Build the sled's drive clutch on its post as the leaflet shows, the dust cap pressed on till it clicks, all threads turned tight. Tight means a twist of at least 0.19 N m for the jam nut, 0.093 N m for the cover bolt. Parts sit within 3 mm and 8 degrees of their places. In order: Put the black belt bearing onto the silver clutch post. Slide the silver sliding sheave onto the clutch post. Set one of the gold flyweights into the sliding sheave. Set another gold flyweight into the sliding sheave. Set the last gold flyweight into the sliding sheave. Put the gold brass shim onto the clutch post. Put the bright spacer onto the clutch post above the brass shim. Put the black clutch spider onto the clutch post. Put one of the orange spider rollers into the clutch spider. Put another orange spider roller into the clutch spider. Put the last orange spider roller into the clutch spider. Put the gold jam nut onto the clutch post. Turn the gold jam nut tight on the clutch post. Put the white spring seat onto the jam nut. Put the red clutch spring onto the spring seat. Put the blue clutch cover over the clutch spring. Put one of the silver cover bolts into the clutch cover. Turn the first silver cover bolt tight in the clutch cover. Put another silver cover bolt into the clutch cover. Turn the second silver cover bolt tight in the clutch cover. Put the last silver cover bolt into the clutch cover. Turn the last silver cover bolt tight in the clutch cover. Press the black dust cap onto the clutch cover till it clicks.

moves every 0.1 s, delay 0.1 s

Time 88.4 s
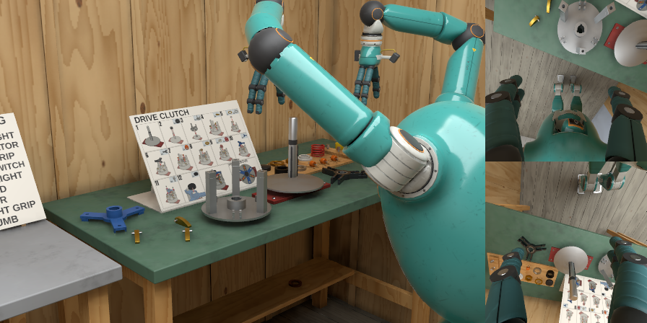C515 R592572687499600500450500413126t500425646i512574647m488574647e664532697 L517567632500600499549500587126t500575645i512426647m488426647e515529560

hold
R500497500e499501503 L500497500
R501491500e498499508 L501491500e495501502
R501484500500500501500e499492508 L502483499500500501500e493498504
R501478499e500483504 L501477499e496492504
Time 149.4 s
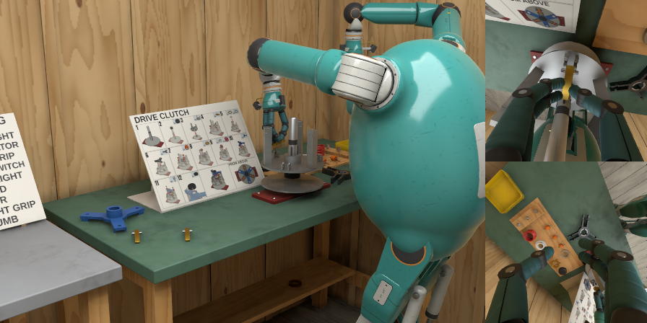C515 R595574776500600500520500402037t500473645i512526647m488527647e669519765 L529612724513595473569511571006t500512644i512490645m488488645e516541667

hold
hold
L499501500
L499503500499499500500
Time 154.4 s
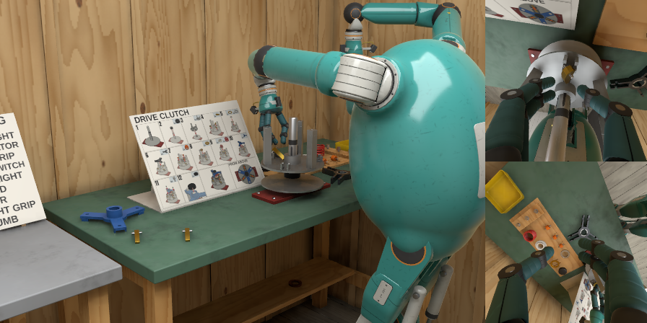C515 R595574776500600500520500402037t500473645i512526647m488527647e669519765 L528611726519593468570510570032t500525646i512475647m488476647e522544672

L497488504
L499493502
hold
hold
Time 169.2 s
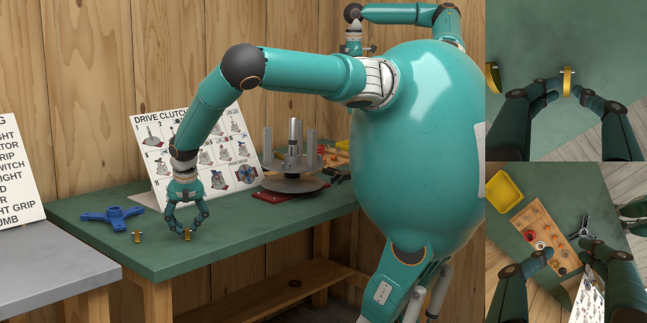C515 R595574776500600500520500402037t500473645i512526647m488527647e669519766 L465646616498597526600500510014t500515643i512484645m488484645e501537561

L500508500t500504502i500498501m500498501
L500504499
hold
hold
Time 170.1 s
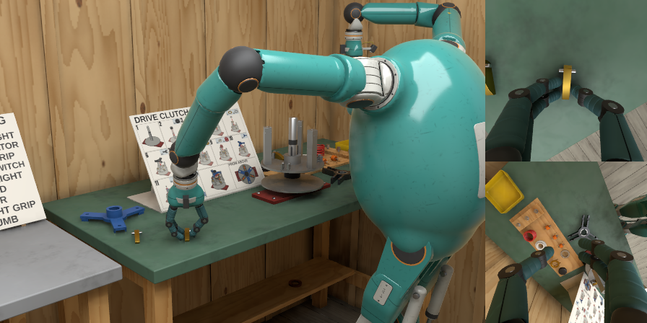C515 R595574776500600500520500402037t500473645i512526647m488527647e669519765 L465648615498597526600500510011t500514645i512486646m488485647e501537562

Lt500499500i500502500m500502500
Lt500491496i500506497m500506497
Lt500483491i500512494m500512494
Lt500480489i500515493m500515493
Lt500483492i500513495m500513495
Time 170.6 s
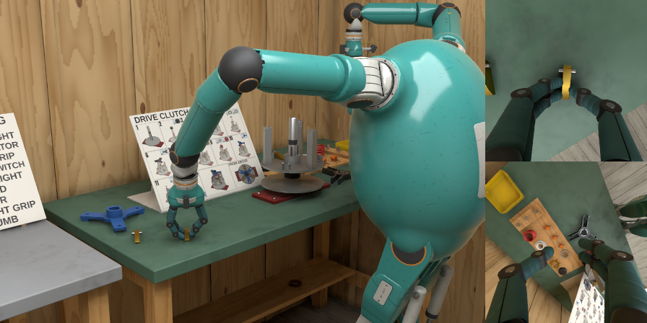C515 R595574776500600500520500402037t500473645i512526647m488527647e669519766 L465648615498597526600500510007t500512645i512488646m488488646e501538562

Lt500485493i500512496m500512496
Li500512495
hold
L500495501m500512495
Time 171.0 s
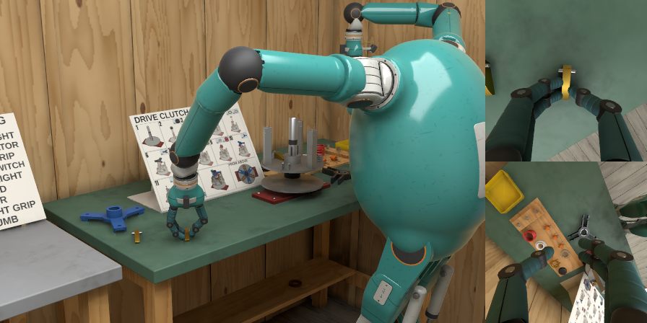C515 R595574776500600500520500402037t500473645i512526647m488527647e669519765 L465648615498597526600500510006t500511645i512488646m488488646e501538562

L501487501
L506478507
L515470517499501500500
L523465526498504500500t500483491i500514494m500514494
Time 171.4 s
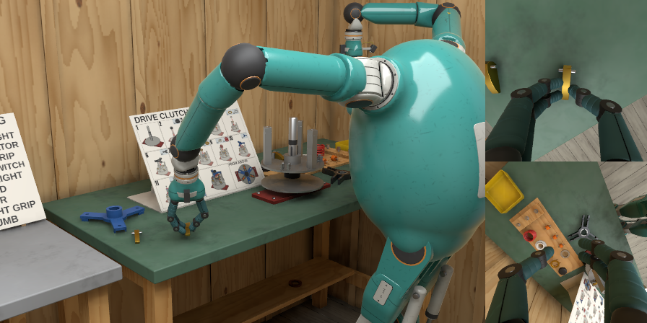C515 R595574776500600500520500402037t500473645i512526647m488527647e669519765 L468641618498597526600500509006t500511645i512488646m488488646e503534559

L529462532497508500500t500480490i500516493m500516493
L532461536496511500500t500478488i500518492m500517492
L534462538495514501500
L534463539494517501500t500479489e488491521
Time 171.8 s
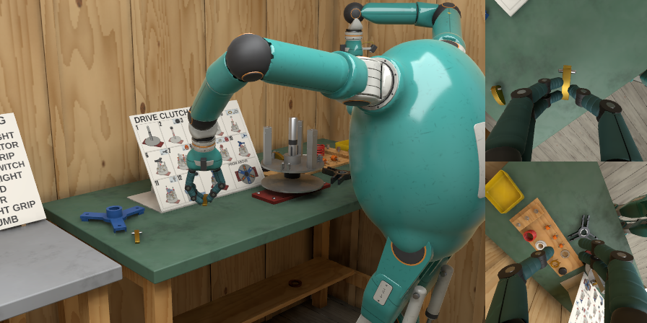C515 R595574776500600500520500402037t500473645i512526647m488527647e669519765 L480624632500598521600501496006t500511645i512488646m488488646e503530560

L534463539493518501500
L535464539493519502500
L536466539494519502500
L536466539494519503500
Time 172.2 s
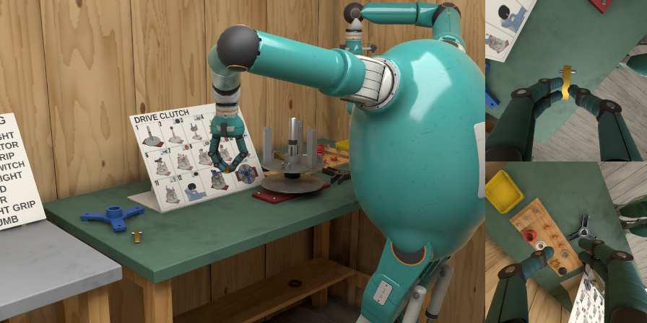C515 R595574776500600500520500402037t500473645i512526647m488527647e669519765 L495608649501599511595503468006t500511645i512488646m488488646e497526575

L537466540494519503500e489482552
L537467541494519504500e493479557
L537469541495519504500e498481559
L538471541495518504500e503481559
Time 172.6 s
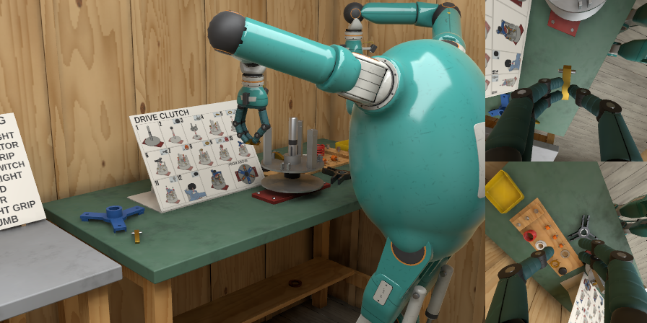C515 R595574776500600500520500402037t500473645i512526647m488527647e669519766 L511594667497600502581504442006t500511645i512488646m488488646e493518599

L539472542496518505500e510480562
L540475542496519505500e516481562
L540478543496519506500e522483561
L541482545497519506500e528486561
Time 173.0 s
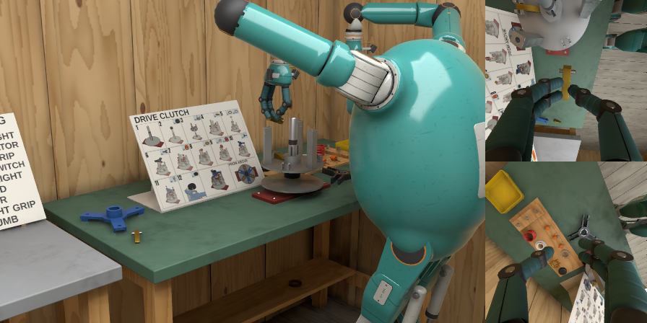C515 R595574776500600500520500402037t500473645i512526647m488527647e669519765 L528582685489599497561505421006t500511645i512488646m488488646e500509627

L543490545498519506500e532491559
L541502544498518506500e533499557
L539515542499517506500e534506553
L532532534500515505500e529516546
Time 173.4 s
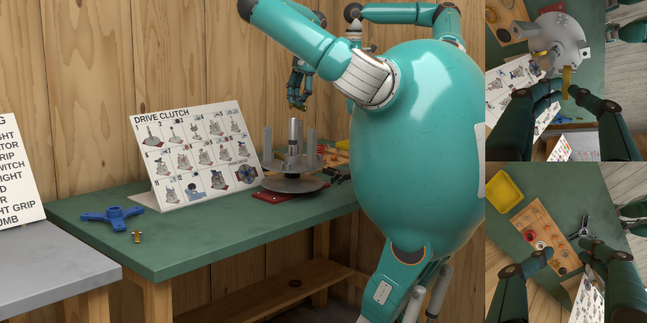C515 R595574776500600500520500402037t500473645i512526647m488527647e669519766 L546580705478598497537505407006t500511645i512488646m488488646e515509652

L523545525501512504500e521522536
L514555515500509503500
L506557507
L502547503501502500500
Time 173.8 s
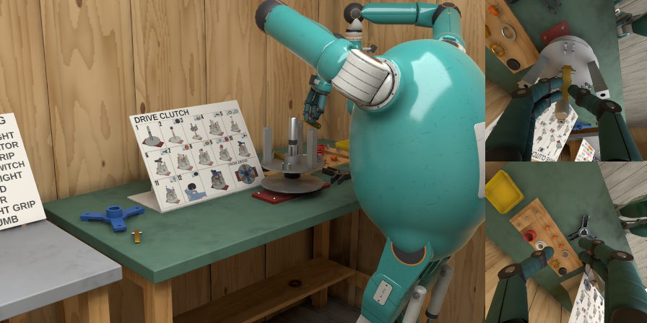C515 R595574776500600500520500402037t500473645i512526647m488527647e669519766 L555600715472596500520506402006t500511645i512488646m488488646e522520666

L500533500
L500518499
L500507500
L500502500
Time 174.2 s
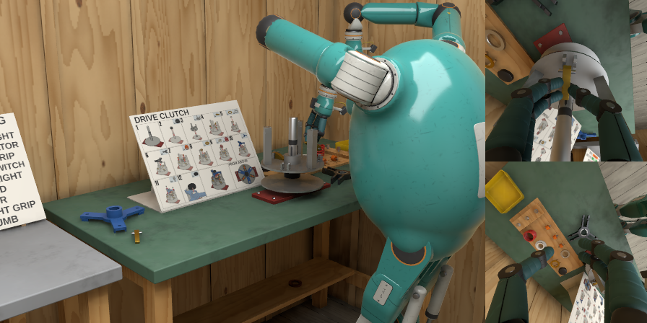C515 R595574776500600500520500402037t500473645i512526647m488527647e669519765 L555612715472596501519507402006t500511645i512488646m488488646e522526668

hold
hold
L499504500498500500500
L499507500497499500500
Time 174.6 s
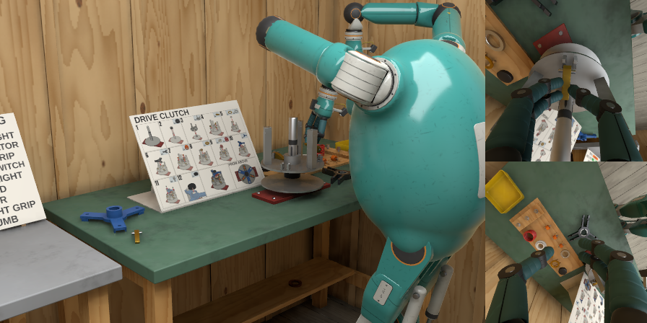C515 R595574776500600500520500402037t500473645i512526647m488527647e669519765 L555613715472596500520506402006t500511645i512488646m488488646e522526668

L500505500497499500500
L500501500499500500500
L500500500
hold
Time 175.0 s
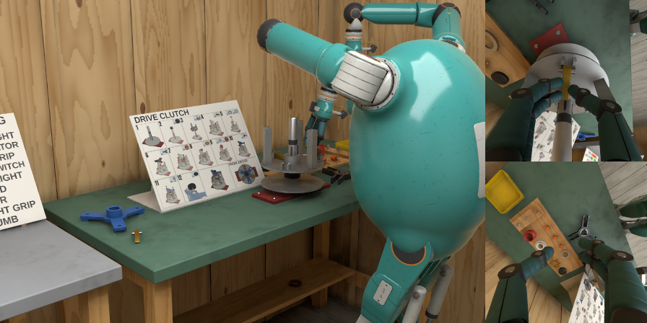C515 R595574776500600500520500402037t500473645i512526647m488527647e669519765 L555615715473596498520504402006t500511645i512488646m488488646e522528669

hold
L500501501
L500502500
L500503500
L500504500
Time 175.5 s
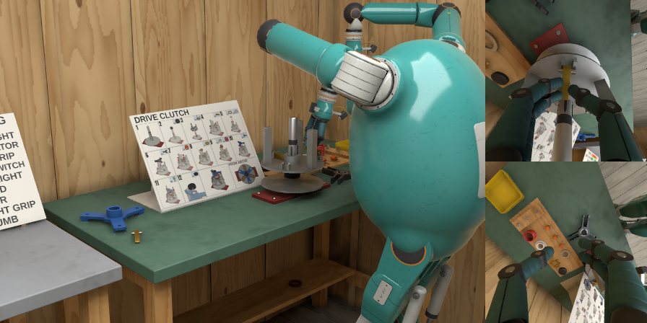C515 R595574776500600500520500402037t500473645i512526647m488527647e669519765 L555616715472596498520504402006t500511645i512488646m488488646e522528669

L500506500
L500499500
hold
hold
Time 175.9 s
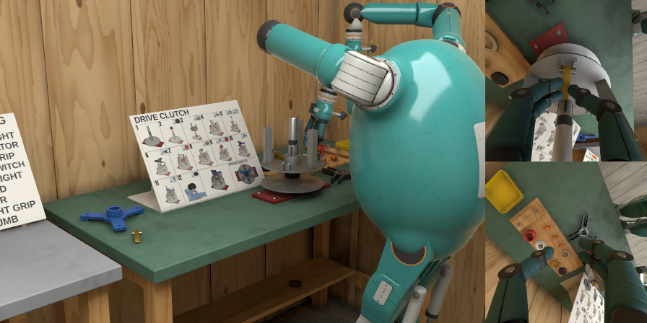C515 R595574776500600500520500402037t500473645i512526647m488527647e669519766 L555616715473596498520504402006t500511645i512488646m488488646e522528669

hold
hold
hold
L501499499500500501500i500518491
L502497498500499502500
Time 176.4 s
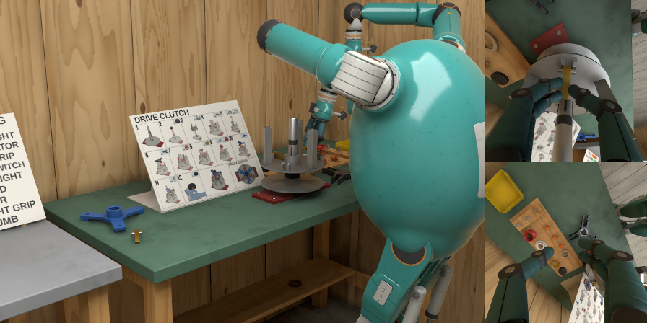C515 R595574776500600500520500402037t500473645i512526647m488527647e669519765 L555616715472596498520504402006t500511645i512488646m488488646e523528669

L502498499499498502500
L502502500
L500505500500500501500
L499505500
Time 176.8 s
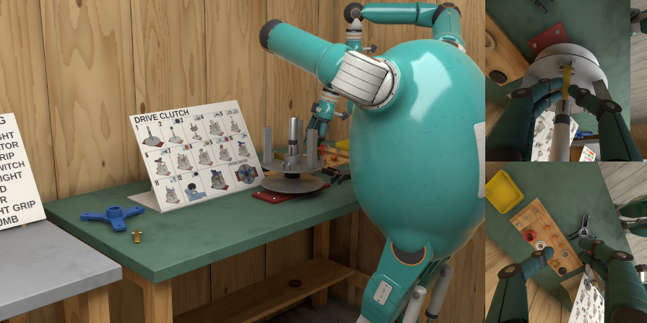C515 R595574776500600500520500402037t500473645i512526647m488527647e669519765 L555616715470595497522503402006t500511645i512488646m488488646e524528671

L500505500
L500505500
L500504500
L500502500
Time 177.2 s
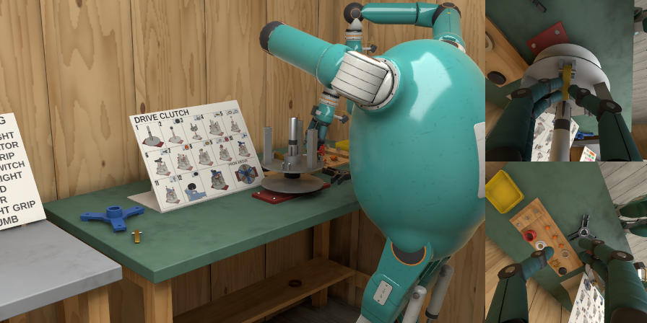C515 R595574776500600500520500402037t500473645i512526647m488527647e669519765 L555618715470595497522504402006t500511645i512488646m488488646e524530671

hold
hold
Lt500484493i500514494m500513495
Lt500495498i500505498m500505498
L500500500t500501500i500499500m500499500
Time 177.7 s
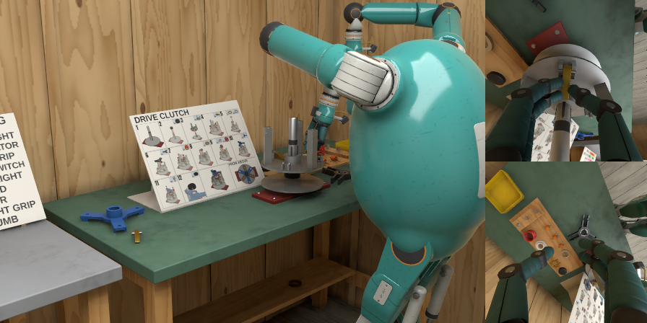C515 R595574776500600500520500402037t500473645i512526647m488527647e669519765 L555618715470595497521504402007t500512645i512488646m488488646e524530671

Lt500502500i500498500m500498500
Lt500503500i500497500m500497500
Li500497500m500497500
Lt500503500m500498500
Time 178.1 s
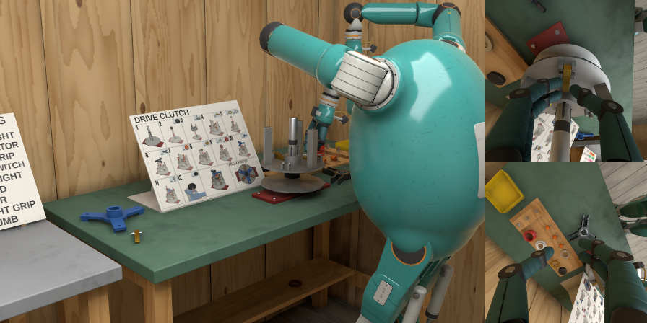C515 R595574776500600500520500402037t500473645i512526647m488527647e669519765 L555618715470595497521504402013t500515645i512485646m488485646e524530671

Lt500503500i500498500m500498500
hold
Lt500502500i500499500
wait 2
L500490500
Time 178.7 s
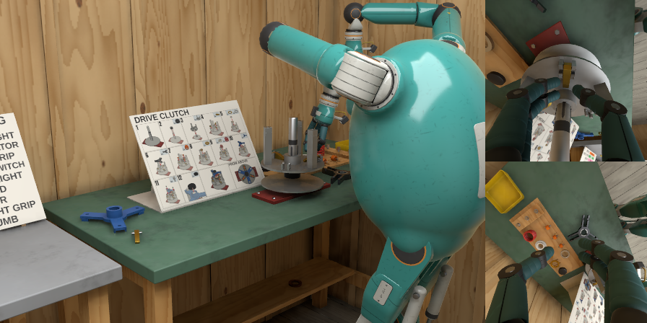C515 R595574776500600500520500402037t500473645i512526647m488527647e669519765 L555618715470595497521504402018t500518645i512483646m488483646e524530671

L500477500
L500462500
L499450499t500503500i500496500m500496500
L494443495500499499500
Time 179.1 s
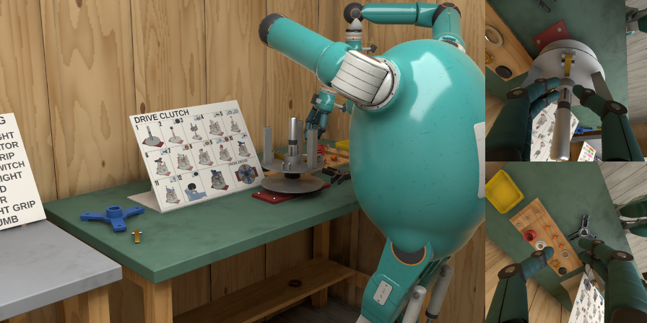C515 R595574776500600500520500402037t500473645i512526647m488527647e669519765 L555603715470595497521504402019t500519645i512483646m488483646e523521667

L487444489500497498500
L475456479500494498500e480474467
L463470470500491497500e472481459
L455485464500488496500e465492452
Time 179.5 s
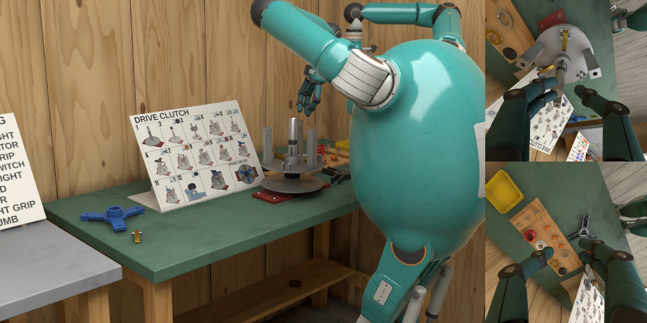C515 R595574776500600500520500402037t500473645i512526647m488527647e669519765 L545583706473596496530504405025t500521645i512479646m488479646e514510652

L452498461501485495500e463502448
L451507461502484495500e466507446
L452513461502483494500e470511445
L452516461502483494500e475514444
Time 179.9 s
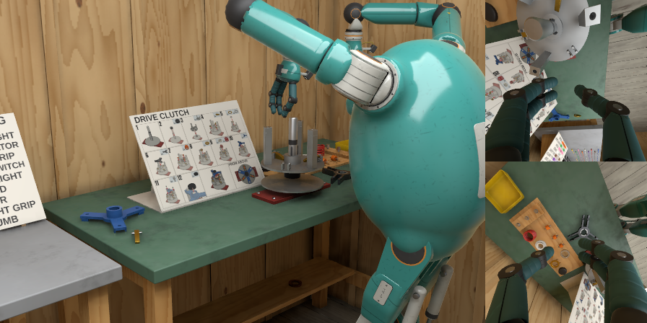C515 R595574776500600500520500402037t500473645i512526647m488527647e669520766 L524585688483598494552503415025t500521645i512479646m488479646e499512628

L453518461502483495500e480516443
L453521462503483495500e486516444
L454523462504483495500e491517444
L454524462504483496500e496516448
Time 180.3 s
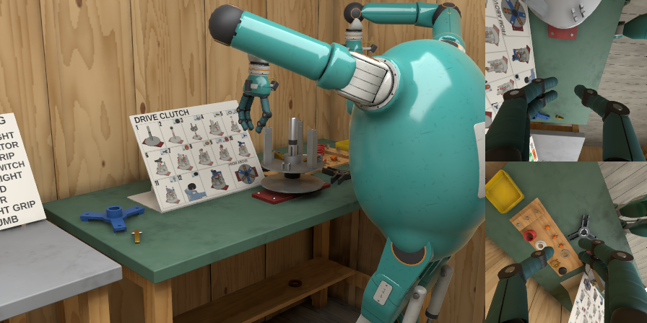C515 R595574776500600500520500402037t500473645i512526647m488527647e669519766 L504594671493600495572502431025t500521645i512479646m488479646e492520603

L454524463504483497500
L455526463505483496500
L455526463505483497500
L455526463505483497500
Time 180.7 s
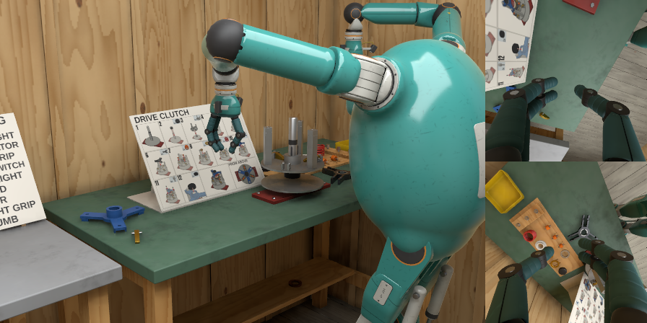C515 R595574776500600500520500402037t500473645i512526647m488527647e669519765 L484605655499600501588501452025t500521645i512479646m488479646e493527583

L456527463506484497500
L456528463506484498500e507509476
L456528463506483499500e506507482
L457528463506483499500
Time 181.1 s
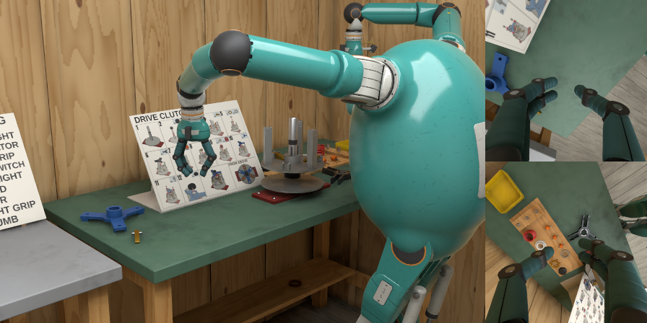C515 R595574776500600500520500402037t500473645i512526647m488527647e669519765 L465618638502599510597500476025t500521645i512479646m488479646e496531572

L457529463506483499500
L457530464506483499500
L457529464506483500500
L461527466506484501500
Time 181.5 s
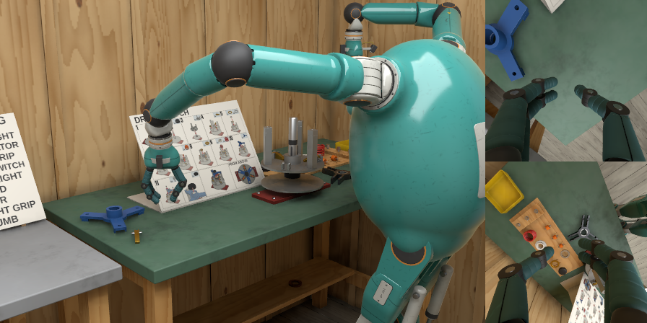C515 R595574776500600500520500402037t500473645i512526647m488527647e669519765 L446631622500598520600499502025t500521645i512479646m488479646e496538569

L466524471505486501500
L474518478503490501500
L484511487502494501500e497507505
L493505493501497501500
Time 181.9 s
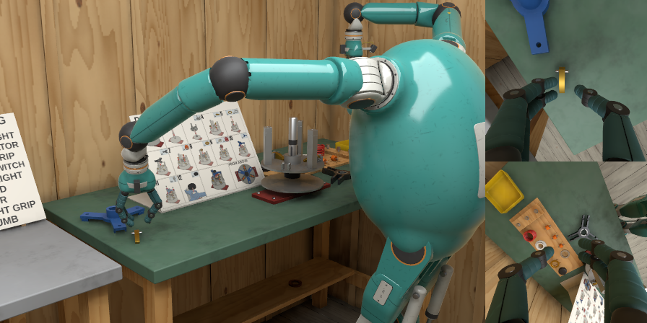C515 R595574776500600500520500402037t500473645i512526647m488527647e669519765 L434639612496597525598499518025t500521645i512479646m488479646e495544571

hold
hold
hold
hold
L500505501m500499500
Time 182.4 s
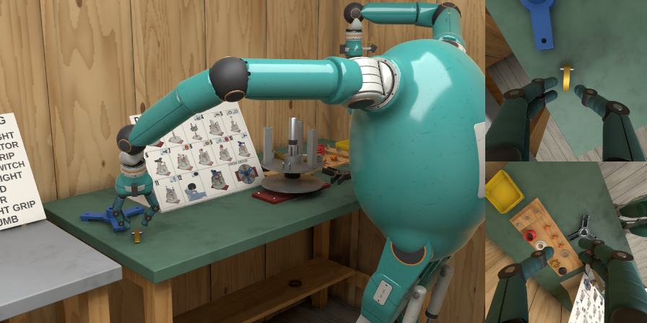C515 R595574776500600500520500402037t500473645i512526647m488527647e669519765 L434639612495597525598500519025t500521645i512479646m488479646e495544571

L499510502500499500500t500496499i500503499m500502499
L499516503t500498500i500503500m500503500
L500518503t500494498i500504499m500504499
L500516501t500486495i500510497m500511497
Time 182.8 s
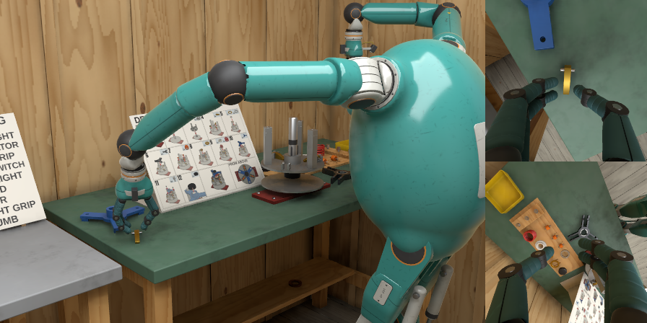C515 R595574776500600500520500402037t500473645i512526647m488527647e669519765 L433644613495597525598500520021t500519645i512481646m488481646e493548573

L500510500t500498500i500501500m500501500
L500506500t500494499i500505499m500505499
Lt500509503i500495502m500496502
L500501500t500509503m500496502
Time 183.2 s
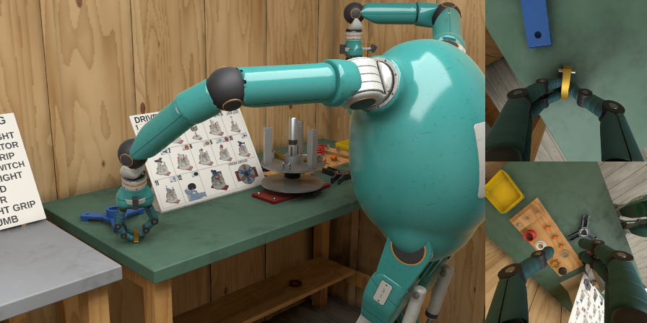C515 R595574776500600500520500402037t500473645i512526647m488527647e669519765 L433648613495597525598500520010t500513643i512486645m488485645e493550574

Lt500502501i500499501m500498501
Lt500489497i500508498m500506499
Lt500478491i500515495m500513496
Lt500477489i500517493m500516494
